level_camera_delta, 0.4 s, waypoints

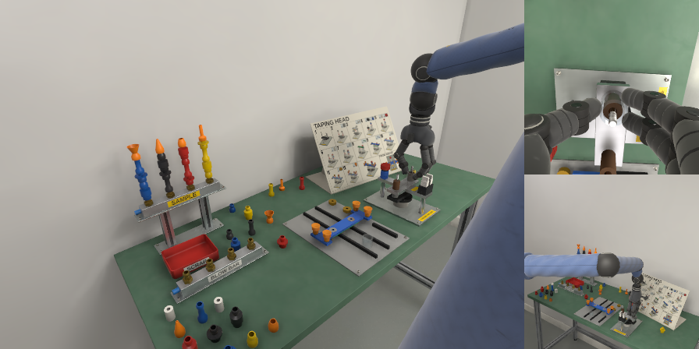R 505 516 1000, 0 100 0, 59 0 -81, 22, tips 0 -23 177, 15 20 178, -15 23 178. Base. Camera 1495, -3 44 90, 100 7 0

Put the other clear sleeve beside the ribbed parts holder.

R500454500500500500485t500507498i500496499m500493498
